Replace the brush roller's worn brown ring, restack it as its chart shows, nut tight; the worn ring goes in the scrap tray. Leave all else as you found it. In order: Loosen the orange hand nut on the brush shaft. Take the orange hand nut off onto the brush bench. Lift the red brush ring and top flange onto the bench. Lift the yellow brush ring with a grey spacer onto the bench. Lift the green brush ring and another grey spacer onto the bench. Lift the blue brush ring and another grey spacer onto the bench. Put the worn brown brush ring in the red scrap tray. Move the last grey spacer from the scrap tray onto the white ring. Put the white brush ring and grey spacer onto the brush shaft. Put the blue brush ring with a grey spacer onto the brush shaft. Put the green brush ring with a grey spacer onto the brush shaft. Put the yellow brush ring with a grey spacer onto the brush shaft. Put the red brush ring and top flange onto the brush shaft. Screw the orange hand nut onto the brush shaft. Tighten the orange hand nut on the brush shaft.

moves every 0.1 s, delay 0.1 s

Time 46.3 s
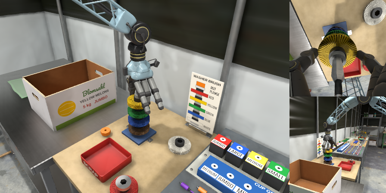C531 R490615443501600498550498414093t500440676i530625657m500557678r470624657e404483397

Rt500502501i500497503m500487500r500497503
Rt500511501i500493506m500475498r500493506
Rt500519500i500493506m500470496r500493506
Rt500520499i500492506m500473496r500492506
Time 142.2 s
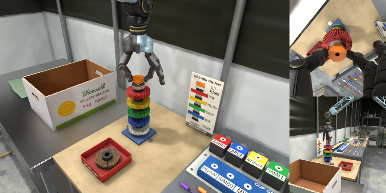C531 R491589442500600500600500490038t500467675i530595676m500528678r470595676e430459364

R499500501500547500500
R500500501500547499500
R500500501500547499500
R500500501500547500500
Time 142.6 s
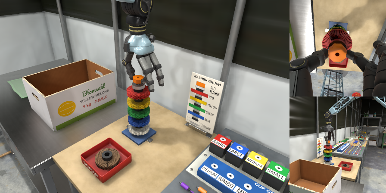C531 R490589442500600500568500427038t500467675i530595676m500529678r470595676e424459369

R500500501500547500500
R501500501500546500500
R501500500500546500500t500516495m500477492
R501500500500544499500t500507498m500489497
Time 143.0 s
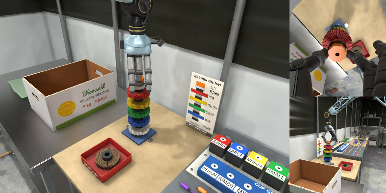C531 R490589443500600500504500400038t500467675i530595676m500529678r470595676e417460375

R501500500500539499500t500499500m500500501
R501500499500529500500m500501500
R501500499500518500500
R501500499500496500500t500499500m500500499
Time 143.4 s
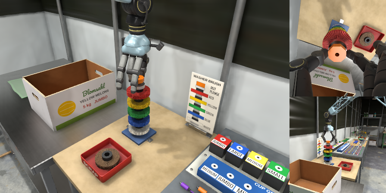C531 R490589443500600500452500412042t500465676i530595676m500531678r470595676e411462380

R500500500499470500500t500499500m500501500
R501500499500456500500t500495500i500505497m500506500r500505497e516496487
R500500500500453500500t500491500i500516492m500510500r500516492
R500500499500453500500t500490500i500517491m500509500r500517491
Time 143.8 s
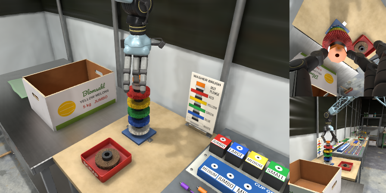C531 R490589442500600500497500400048t500462676i530597675m500534678r470597675e415461377

R499500500500453500500t500494500i500520487m500504500r500516490
R500500500500454501500t500499500i500515489r500514490
R501500500500454501500t500502500i500512491r500512491
R501500500500454501500r500508493
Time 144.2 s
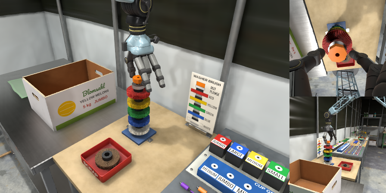C531 R490589443500600500563500423060t500456676i530620661m500540678r470619662e421460372

R500500500500454500500t500502500i500503497
R500500500500454500500r500502498
R500500500500454501500i500501499e518501485
R500500501500454501500i500504496
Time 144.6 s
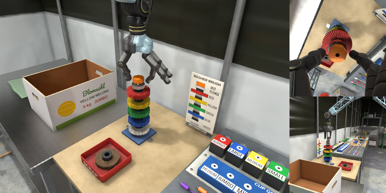C531 R490589443500600500600500492059t500458676i530621660m500540678r470624657e429460365

R500500500500454501500
R499500500500454501500i500504496
R499500500500454500500i500504496
R500500500500454500500
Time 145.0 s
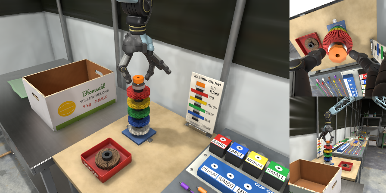C531 R490589443501600500581500558059t500458676i530622659m500540678r470625657e436461360

R499500500500454501500
R499500500500453501500
R500500500500453500500
R500500500500454500500
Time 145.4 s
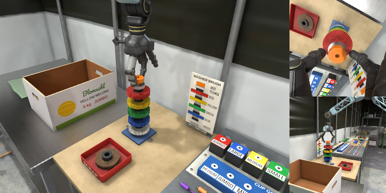C531 R490589443500600500531500595059t500458676i530622659m500540678r470625657e440462356

R499500500500454501500e518508487
R500500500500454501500
R501500499500454500500
R499500500500454500500
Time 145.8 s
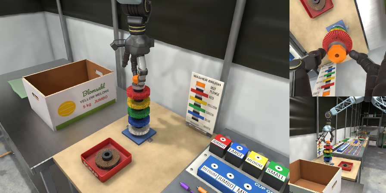C531 R490589443500600500462500593059t500458676i530622659m500540678r470625657e447465350

R499500500500454501500
R500500500500455501500
R500500499500456500500
R499501499500456500500
